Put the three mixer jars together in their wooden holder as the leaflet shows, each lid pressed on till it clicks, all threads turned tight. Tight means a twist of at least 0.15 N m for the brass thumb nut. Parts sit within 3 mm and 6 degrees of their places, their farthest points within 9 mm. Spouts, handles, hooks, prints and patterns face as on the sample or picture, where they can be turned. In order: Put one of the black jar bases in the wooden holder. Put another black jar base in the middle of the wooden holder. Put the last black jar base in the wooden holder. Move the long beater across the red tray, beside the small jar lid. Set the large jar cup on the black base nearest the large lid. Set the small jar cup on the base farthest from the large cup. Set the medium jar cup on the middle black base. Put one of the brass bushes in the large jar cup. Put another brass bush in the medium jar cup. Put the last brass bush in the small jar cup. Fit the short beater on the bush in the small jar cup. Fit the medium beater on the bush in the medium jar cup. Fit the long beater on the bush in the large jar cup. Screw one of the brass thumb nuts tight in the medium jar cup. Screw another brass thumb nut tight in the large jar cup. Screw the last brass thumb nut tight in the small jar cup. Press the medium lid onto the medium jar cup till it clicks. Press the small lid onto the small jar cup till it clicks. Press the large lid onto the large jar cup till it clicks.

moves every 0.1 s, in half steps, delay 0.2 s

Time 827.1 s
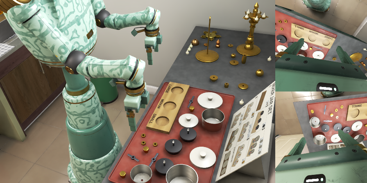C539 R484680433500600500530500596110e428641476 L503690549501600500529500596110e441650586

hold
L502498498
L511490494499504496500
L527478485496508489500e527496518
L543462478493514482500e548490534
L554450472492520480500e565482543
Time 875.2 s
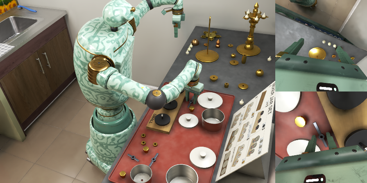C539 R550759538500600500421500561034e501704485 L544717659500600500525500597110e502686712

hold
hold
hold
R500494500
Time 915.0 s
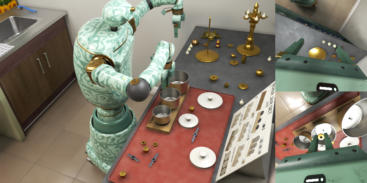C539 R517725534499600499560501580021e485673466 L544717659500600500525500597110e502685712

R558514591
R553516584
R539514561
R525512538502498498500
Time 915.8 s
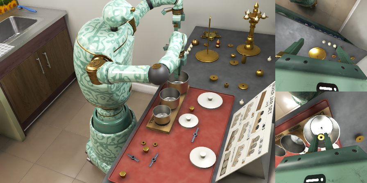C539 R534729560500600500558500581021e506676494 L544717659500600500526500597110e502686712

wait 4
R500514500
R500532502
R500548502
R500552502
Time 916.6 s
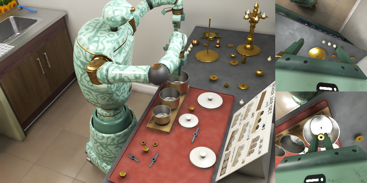C539 R534730560500600500558500581021e506677494 L544717659500600500525500597110e502685712

R498546500e502540498
R498536500
R498526500
R500520500
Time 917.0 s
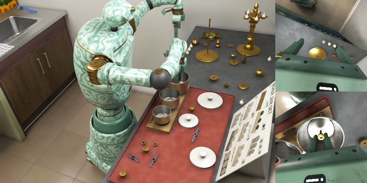C539 R534740561500600500558500581021e507684494 L544717659500600500525500597110e502685713

R500518500
R500516500
R498508500
R498506500
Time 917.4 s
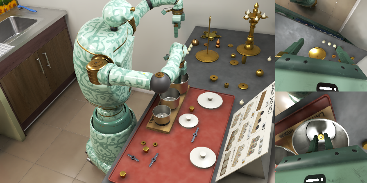C539 R534745561500600500558500581021e507688494 L544717659500600500525500597110e501685713

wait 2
R500504500
R500500500
hold
R500500502
R498500502
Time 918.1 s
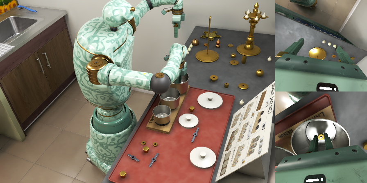C539 R534746560500600500558500581021e507688494 L544717659500600500525500597110e502685712

hold
R496500499
R496500497
hold
R500498498
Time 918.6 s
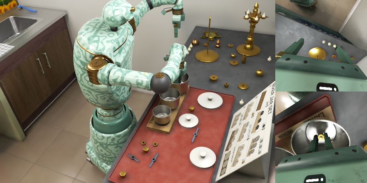C539 R534746561500600500558500581021e507688494 L544717659500600500525500597110e502685712

R502498498
R504498501
R500500502
hold
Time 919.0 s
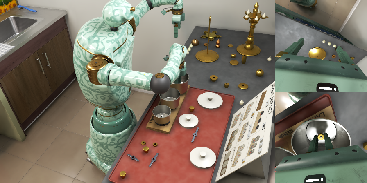C539 R534746560500600500558500581021e507688493 L544717659500600500525500597110e502685713

R498502500
R498502500
R498502500
hold
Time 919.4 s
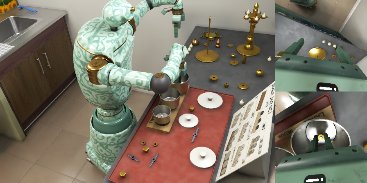C539 R534746560500600500558500581021e507688494 L544717659500600500525500597110e501685713

hold
hold
R500506500
R500512500
R498514500
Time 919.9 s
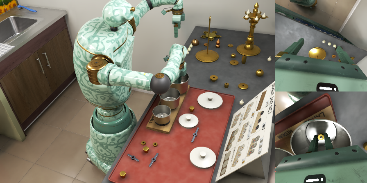C539 R534747560500600500558500581021e507689494 L544717659500600500525500597110e502685712

R498512500500500500511
hold
R500502500
hold
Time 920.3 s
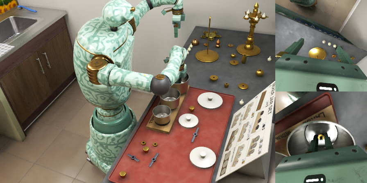C539 R534750560500600500558500581031e507690494 L544717659500600500525500597110e502685712

R500496502
R498484500
R498466500
R498440500e498464498
R500424500
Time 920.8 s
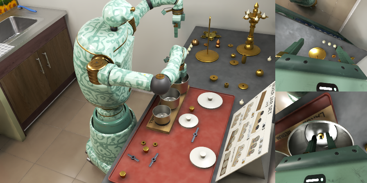C539 R534748560500600500558500581032e507690494 L544717659500600500525500597110e502685712

R500422500
R498432498500500500504
R486454479
R474472456500498500500
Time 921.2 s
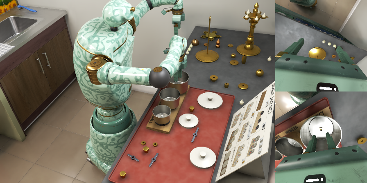C539 R534733560500600500558500581032e507680494 L544717659500600500525500597110e502685712

R460484431500496500500e462496434
R452486413500496500500e447498418
R445492406500496502500e436504412
R443494403500496502500e427506414
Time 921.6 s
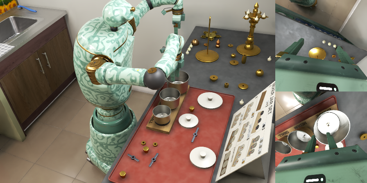C539 R528727550501600500557499582036e502675486 L544717659500600500526500597110e502685712

R443498405500496502500e420508419
R443500403500496502500e413514424
R443504403498494502500
R443508403
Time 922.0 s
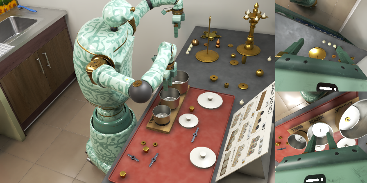C539 R517726530501600501554499584036e486676467 L544717659500600500525500597110e502685713

R443510403500496502500
R445514406500496502500
R445520406500494502500
R445524406
